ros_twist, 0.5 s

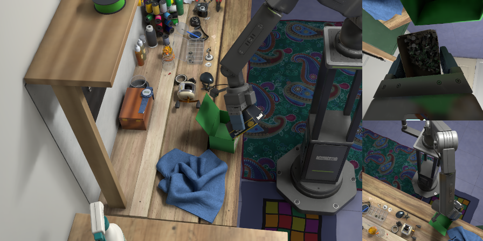R 349 307 139, -24 53 -81, -39 -82 -42, 72. Camera 330 1163 1254, 15 -60 -79, -99 -14 -9

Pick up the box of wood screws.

twist: {linear: {x: 0.021, y: 0.004, z: 0.000}, angular: {x: 0.23, y: 0.24, z: -0.27}}
gripper: {position: 0.066}
